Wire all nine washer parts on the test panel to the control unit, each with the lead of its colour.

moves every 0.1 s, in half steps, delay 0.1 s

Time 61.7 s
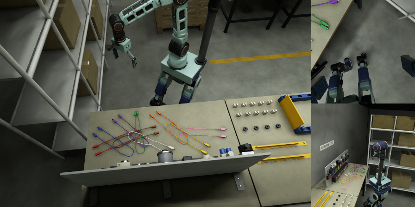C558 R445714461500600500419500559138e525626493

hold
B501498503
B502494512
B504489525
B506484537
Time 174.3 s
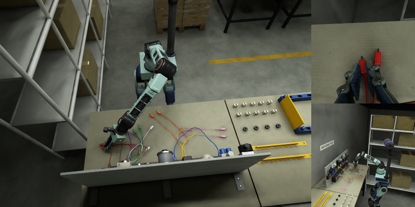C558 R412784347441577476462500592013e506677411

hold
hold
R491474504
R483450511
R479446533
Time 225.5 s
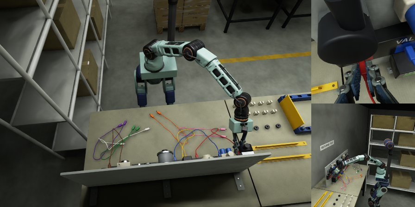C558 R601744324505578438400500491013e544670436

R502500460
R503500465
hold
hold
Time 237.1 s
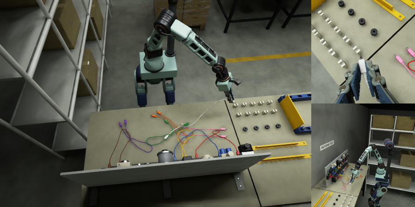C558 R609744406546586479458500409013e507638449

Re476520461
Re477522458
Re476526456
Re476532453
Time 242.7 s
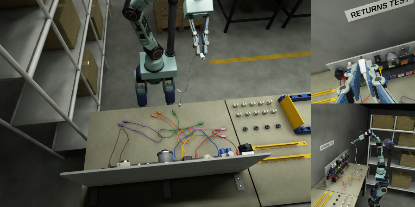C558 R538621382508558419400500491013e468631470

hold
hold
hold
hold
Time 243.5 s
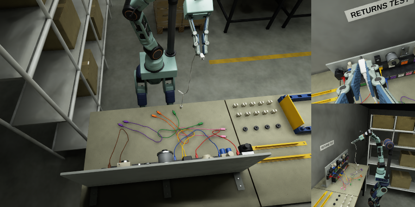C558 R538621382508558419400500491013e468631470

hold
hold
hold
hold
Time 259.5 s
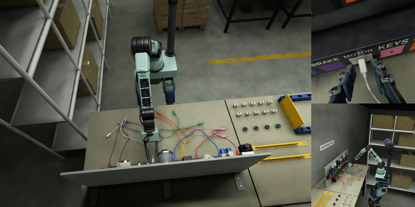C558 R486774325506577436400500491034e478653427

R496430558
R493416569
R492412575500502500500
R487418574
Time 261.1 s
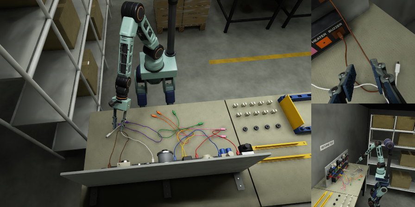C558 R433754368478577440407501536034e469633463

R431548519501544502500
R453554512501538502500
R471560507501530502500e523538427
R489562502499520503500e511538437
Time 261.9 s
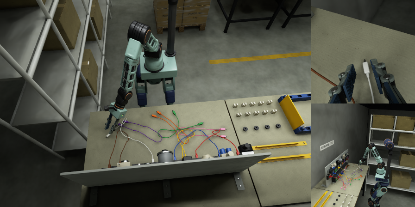C558 R416773373454576454429500571034e476643439

R494518492
R488534489
R486542490502502499500
R490540492
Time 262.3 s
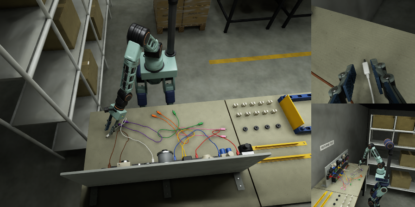C558 R415777372454576455429500571034e474646436

R497538495
R499530498
R500516500
hold
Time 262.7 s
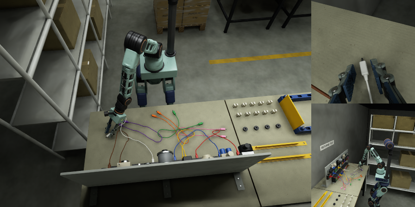C558 R413785371454577455430500571034e471652431

hold
R500500500500500500466
hold
hold
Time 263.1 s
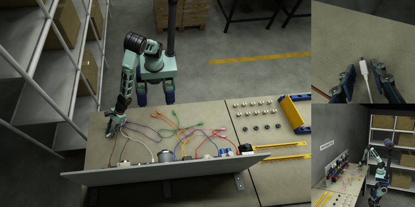C558 R413785370454577455430500571030e470652430

hold
hold
hold
hold
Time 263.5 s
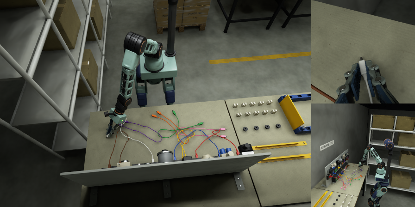C558 R413785370454577455430500571013e470652430

hold
R500474500
R500444500500498500500
R503416501500488500500
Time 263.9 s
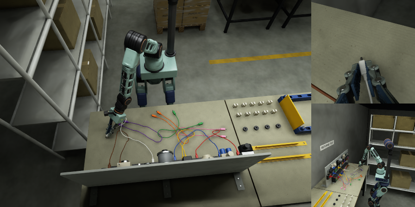C558 R413781370454577455430500571013e471651432

R502396499500478500500
R504394499500472500500
R511404498500472500500
R519414492500472500500
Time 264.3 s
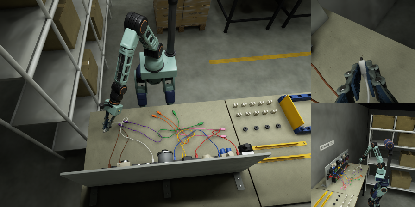C558 R414760370462577448419500559013e472638449

R529422490500474500500
R540434488500476500500
R551446483499476498500
R565460478499474498500
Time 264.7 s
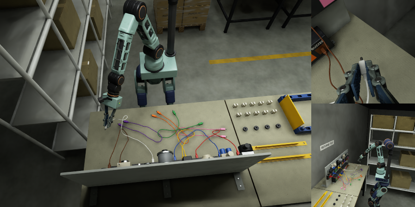C558 R422744368473577442409499542013e470632466

R578470477500474500500
R594486471500472500500
R606496468499472498500
R610506467499472498500
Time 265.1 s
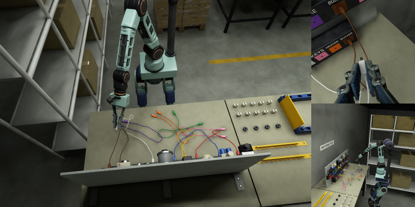C558 R440738363485577438403499523013e471630472

R615510467500472500500
R617512466502476499500
R617510466501480497500
R615510464499482498500
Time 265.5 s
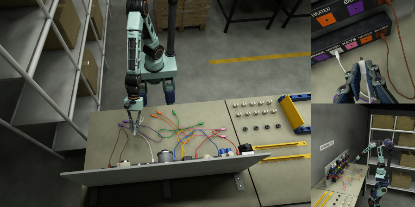C558 R465740356497577436400500504013e473630469

R615510464500486500500
R613510461500488500500
R612508455500490500500
R593508448500494500500
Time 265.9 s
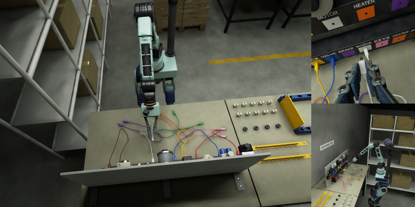C558 R490742347504577436400500494013e482632460

R575506443e537520451
R546502443499498498500e516520456
R520500451
R507500471
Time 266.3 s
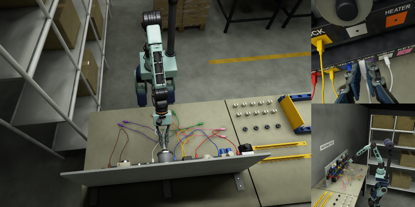C558 R503743335505577437400500491013e491636450

hold
hold
hold
hold
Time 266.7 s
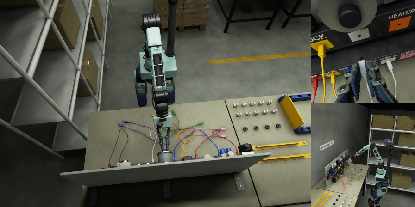C558 R504743332506577436400500491013e491637447

hold
hold
R498496479
R495494460
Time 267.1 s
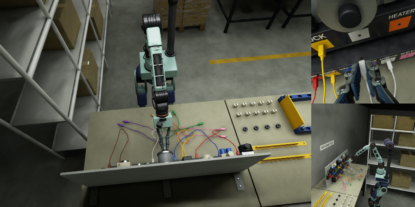C558 R504743332506577437400500491013e491637447

R495496453
R498498458
R500502464
R501506468
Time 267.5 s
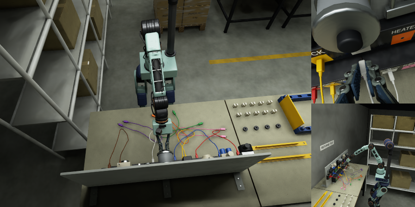C558 R503743322506577437400500491013e490641441

R502506474
R503506479
R502502477
R502502474
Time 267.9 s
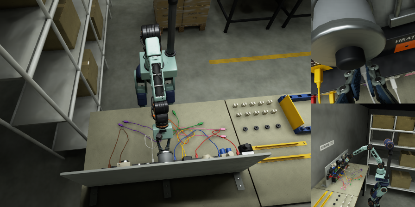C558 R503744317506577437400500491013e490644436

R504502466
R503502462
R503500465
hold
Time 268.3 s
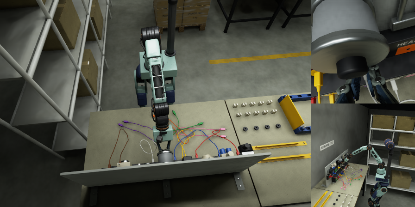C558 R503744315506579439400500491013e490647434

hold
hold
hold
R503500469
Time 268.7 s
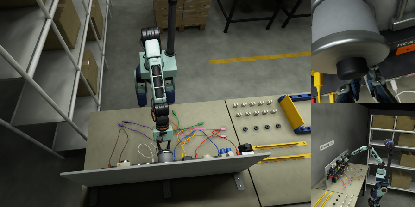C558 R503744315506579439400500491013e490647433

R502502484
R499502503
R499500506
R499500506498500501500
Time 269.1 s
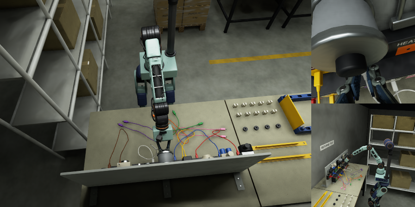C558 R503744315506577436400500491013e490645435

hold
hold
R501498504502500499521
hold
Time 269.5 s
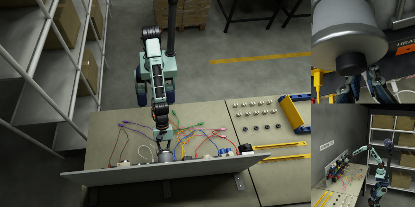C558 R503744316506577436400500491013e490645435

hold
hold
R498500504
R497488524
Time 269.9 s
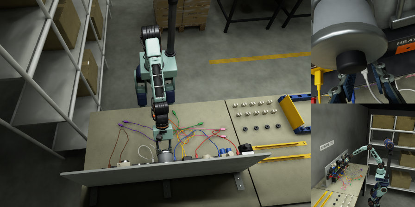C558 R503744316506577437400501491034e490645436

R496476544
R491470562503502501500
R483472569506504501500
R471480572511508502500
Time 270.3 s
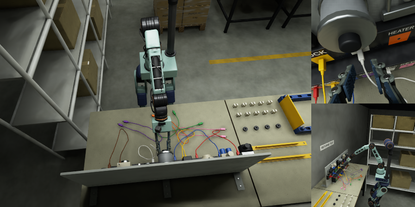C558 R502739327505578437400500492034e489639444

R458490571516512502500
R447500569519520499500
R434510570521528498500
R422518571521538498500
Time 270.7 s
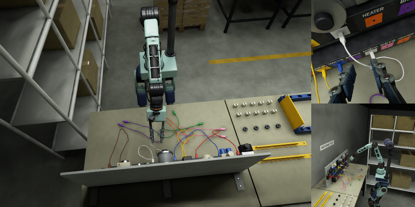C558 R492737342498584446400500504034e489634455

R414524569519548497500
R416528561515556497500
R420530556511562498500
R425528550504564499500
